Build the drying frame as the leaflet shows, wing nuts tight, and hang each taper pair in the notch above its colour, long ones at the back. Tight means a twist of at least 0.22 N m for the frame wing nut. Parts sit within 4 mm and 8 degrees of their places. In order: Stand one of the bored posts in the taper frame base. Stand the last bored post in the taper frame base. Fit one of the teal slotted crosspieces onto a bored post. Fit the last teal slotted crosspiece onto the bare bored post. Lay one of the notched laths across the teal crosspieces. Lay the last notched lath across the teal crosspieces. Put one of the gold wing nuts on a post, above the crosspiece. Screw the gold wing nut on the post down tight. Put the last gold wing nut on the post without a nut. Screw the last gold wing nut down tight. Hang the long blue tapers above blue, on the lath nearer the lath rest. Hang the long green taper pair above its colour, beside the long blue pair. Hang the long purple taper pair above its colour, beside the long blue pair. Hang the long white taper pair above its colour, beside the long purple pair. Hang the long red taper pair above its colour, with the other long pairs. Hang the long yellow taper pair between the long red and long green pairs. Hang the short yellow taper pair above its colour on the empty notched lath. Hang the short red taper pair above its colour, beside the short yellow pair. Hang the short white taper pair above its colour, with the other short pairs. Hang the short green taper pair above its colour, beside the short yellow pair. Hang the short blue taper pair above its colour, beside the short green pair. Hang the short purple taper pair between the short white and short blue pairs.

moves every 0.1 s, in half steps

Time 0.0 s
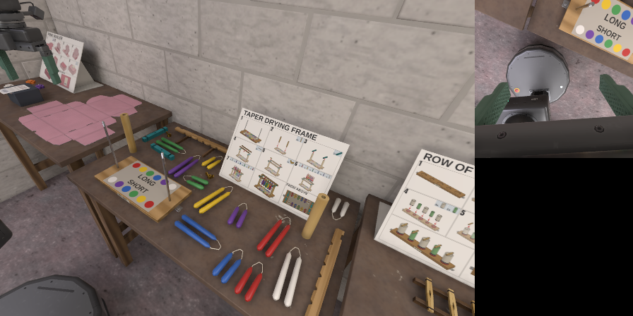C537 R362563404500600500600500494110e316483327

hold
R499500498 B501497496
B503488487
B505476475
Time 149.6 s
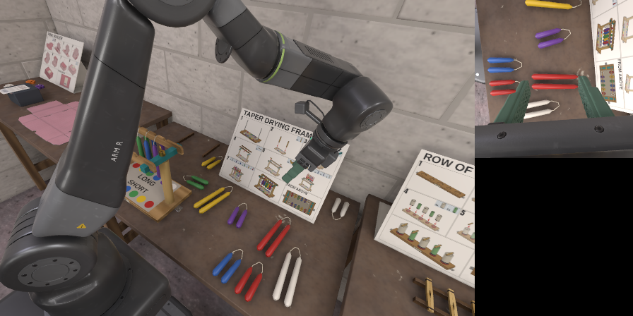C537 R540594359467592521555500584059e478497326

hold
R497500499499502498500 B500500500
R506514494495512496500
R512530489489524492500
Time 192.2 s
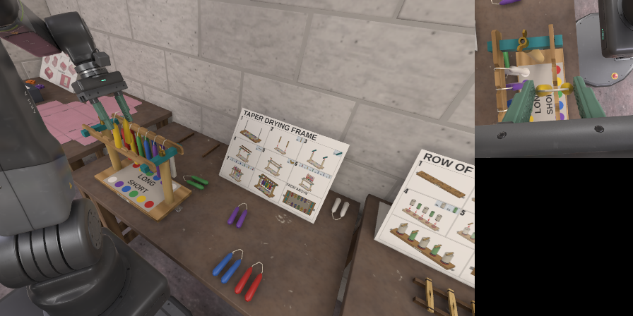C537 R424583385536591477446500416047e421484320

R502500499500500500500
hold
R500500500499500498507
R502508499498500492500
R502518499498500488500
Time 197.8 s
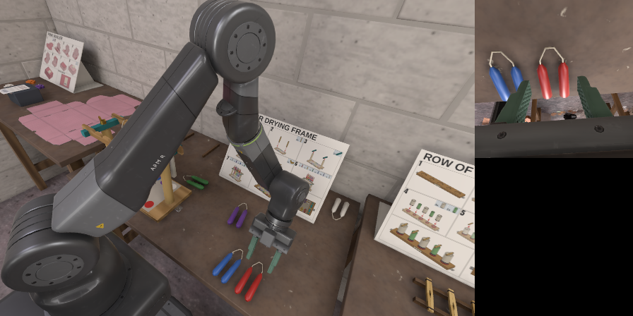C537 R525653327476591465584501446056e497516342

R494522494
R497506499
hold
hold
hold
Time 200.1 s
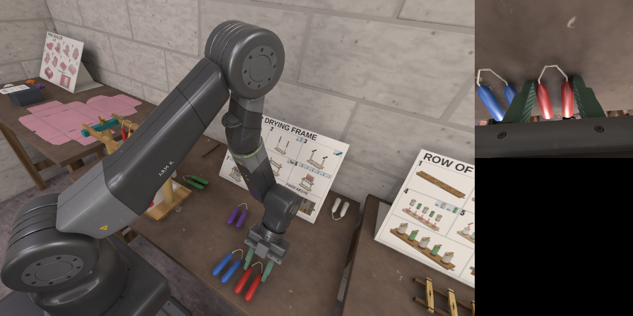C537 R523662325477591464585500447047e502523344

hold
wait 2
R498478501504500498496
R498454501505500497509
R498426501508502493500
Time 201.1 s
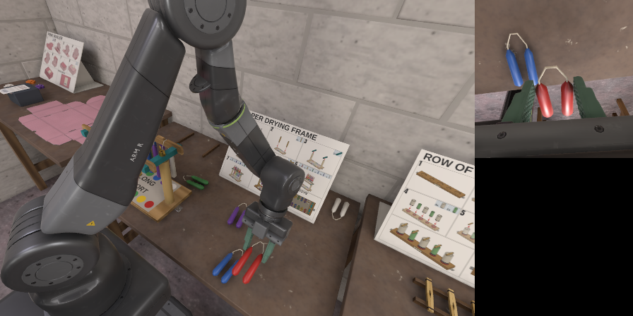C537 R519637328483595475580499440047e482502334

R430420542510532485500
R423424546510536485500
R419424548513538486500
R419424548513538486500
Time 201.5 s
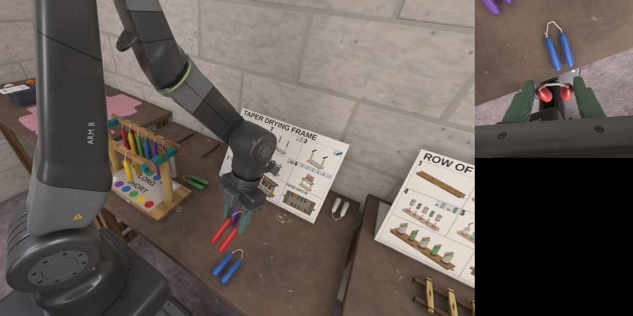C537 R503620338490599487562496421047e457489325

R421424547511538487500
R422426549511538487500
R424424548510538485500
R424424545510538485500
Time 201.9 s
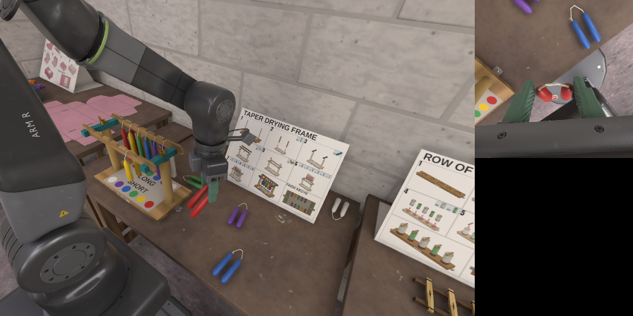C537 R488606348498600496539497408047e433483308

R426426544510536485500
R428430543508536485500
R431432544503536485500
R432436543503534485500
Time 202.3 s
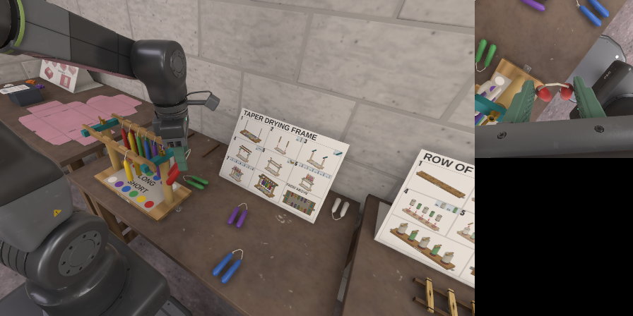C537 R470587358512599500509499400047e424484289

R431442541500534484500
R429454541499538482500
R426466544499540482500
R421484547497542481500
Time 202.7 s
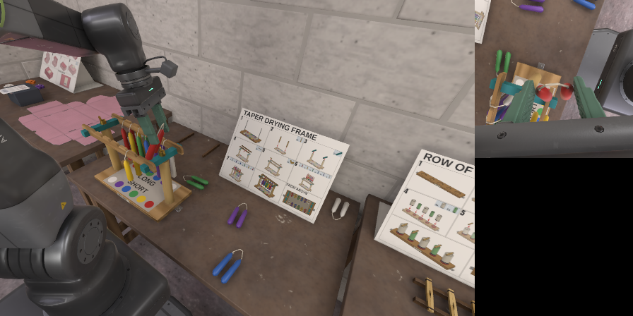C537 R454577367525597495480500402047e430484287

R417502549494544480500
R420520545493540483500
R428530539493532488500
R445528529495524491500
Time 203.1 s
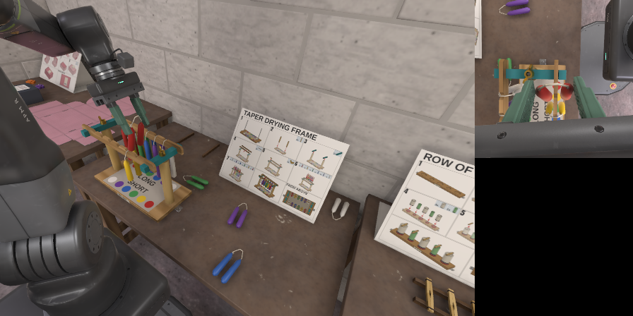C537 R437580377534592482453500412047e427483307

R463520520496516493500
R482510509498508496500
hold
hold
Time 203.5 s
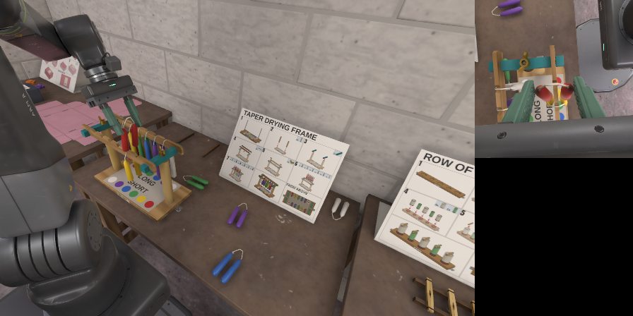C537 R432583379536591477446500416047e424483314

hold
hold
R503500501
R504500500
hold
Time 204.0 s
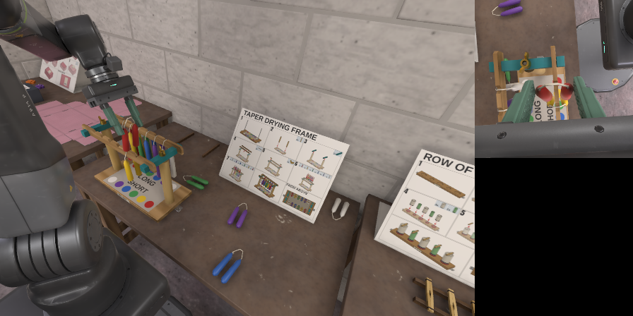C537 R433583379536591477446500416047e424483314

hold
hold
R500498500494500489507
R498498501489500479500
R496512502491500482500
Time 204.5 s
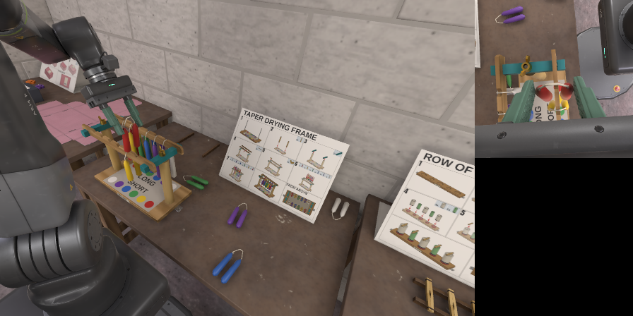C537 R432583380543586474447501416047e422484318

R500528500495500491500
R503552496498500496500
R501572497
R500586500
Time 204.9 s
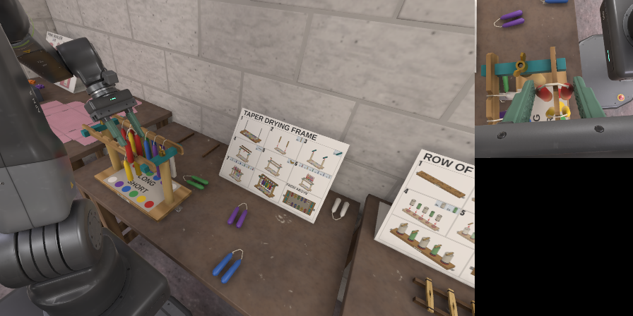C537 R432591379547584471446501416047e418486327

R502590499
R502578499
R502560499
R501540497
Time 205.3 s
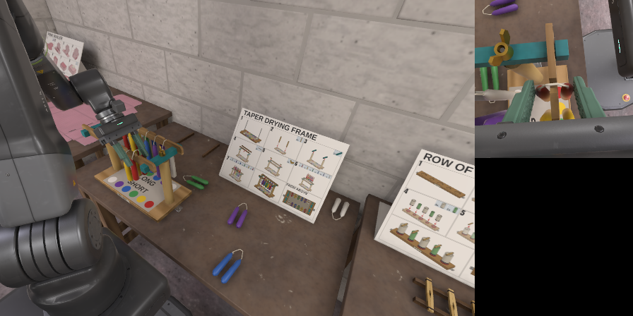C537 R432611380547584471446501416047e413490340

R501526497500500500510
R501512497
hold
R502498499501500502500
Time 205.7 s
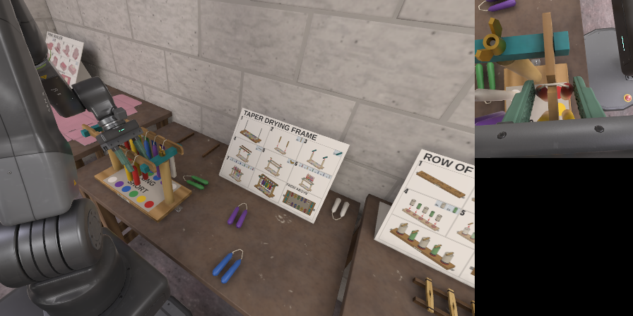C537 R432615380547583471446501416047e411492342

hold
hold
hold
hold
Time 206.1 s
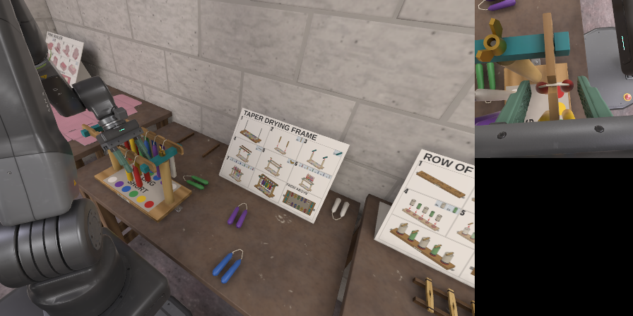C537 R432615380546584471446501416057e412492342

hold
hold
hold
hold
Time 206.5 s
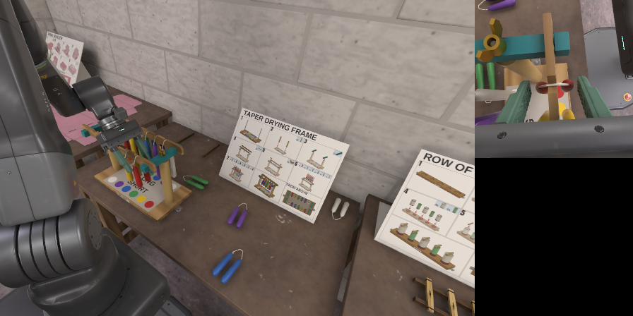C537 R432615380546584471446501416057e412492342

hold
hold
hold
hold
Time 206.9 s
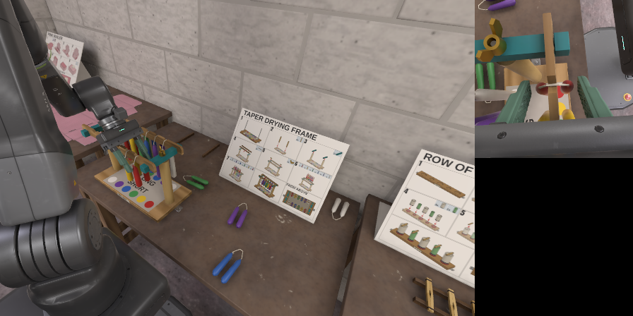C537 R432615380546584471446501416057e412492342

hold
hold
R499478498
R502452499
